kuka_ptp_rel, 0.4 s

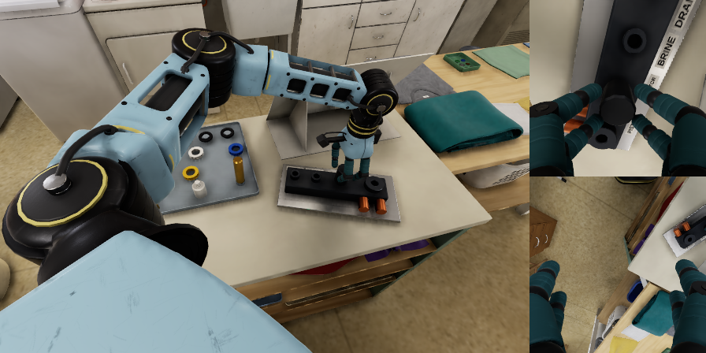R joints 138 7 -138 36 -33 110 108, 541 -179 488, 0 0 -100, 0 100 0, 112, tips 19 -66 131, 19 66 131, -19 66 131, -19 -66 131. L joints 90 41 -102 84 -89 77 97, 535 210 100, 0 0 -100, 59 81 0, 31, tips 19 24 131, 19 -24 131, -19 -23 131, -19 23 131. Torso joints 786. Base. Head 46 52. Camera 107 55 598, 42 44 -79, 72 -69 0

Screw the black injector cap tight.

R: PTP_REL {A1 0.03, A2 0.03, A3 0.00, A4 0.05, A5 0.00, A6 -0.02, A7 0.01}
L: PTP_REL {A1 -0.63, A2 -0.13, A3 0.90, A4 -0.23, A5 -0.62, A6 0.66, A7 46.54}
L: GRIP(26.9)
L: SET_thumb({thumb_x -0.1, thumb_y -6.2, thumb_z -0.1})
L: SET_index({index_x 0.0, index_y 6.0, index_z 0.0})
L: SET_middle({middle_x 0.0, middle_y 6.6, middle_z 0.1})
L: SET_ring({ring_x 0.0, ring_y -6.4, ring_z -0.2})
